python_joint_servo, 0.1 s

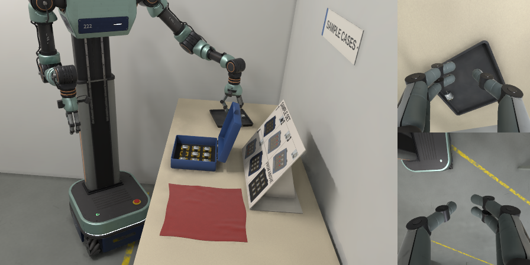R joints -9 0 120 0 -111 0, 355 -236 127, 0 0 -100, 100 1 0, 23, tips 0 -21 145, 12 20 147, -12 20 147. L joints 6 44 76 44 -86 28, 432 530 90, 0 0 -100, -79 -61 0, 28, tips 0 23 146, 12 -22 146, -12 -22 146. Torso joints 848. Base. Camera 1733 -519 845, -74 49 -47, 53 85 5
right.servo_j([-0.162, -0.004, 2.100, -0.002, -1.939, -0.008])
right.gripper.move(0.023)
right.move_thumb(0.000, -0.021, 0.145)
right.move_index(0.012, 0.020, 0.147)
right.move_middle(-0.012, 0.020, 0.147)
left.servo_j([0.101, 0.760, 1.334, 0.759, -1.496, 0.491])
left.gripper.move(0.028)
left.move_thumb(0.000, 0.023, 0.146)
left.move_index(0.012, -0.022, 0.146)
left.move_middle(-0.012, -0.022, 0.146)
torso.move(0.848)
base.move(0.000, 0.000, 0.000)

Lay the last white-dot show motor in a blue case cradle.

right.move_thumb(0.000, -0.021, 0.146)
left.servo_j([0.079, 0.849, 1.231, 0.861, -1.424, 0.572])
left.move_thumb(0.000, 0.023, 0.145)
left.move_index(0.012, -0.022, 0.147)
